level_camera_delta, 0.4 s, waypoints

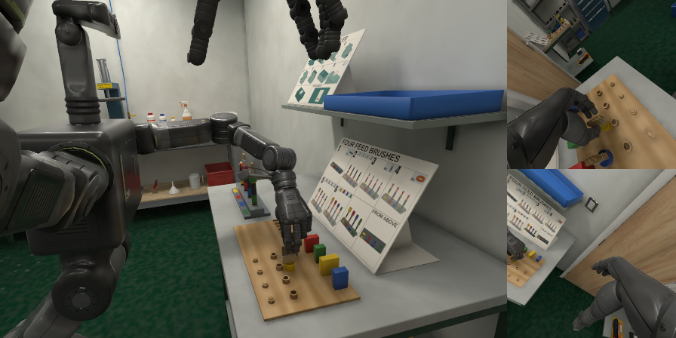R 8 -35 286, 0 100 0, 98 0 21, 96, tips 15 -12 123, 21 106 124, 4 106 125, -13 107 122, -28 104 102. L 63 384 621, 0 100 0, -21 0 98, 20, tips 15 -29 124, 23 -65 125, 6 -65 125, -9 -40 66, -22 -39 59. Base. Camera 462, -2 28 96, 100 7 0

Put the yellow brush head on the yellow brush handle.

R500500500500499500500 L501532499500500500491t500496500i500504500m500506500r500500500l500499500 B500500500
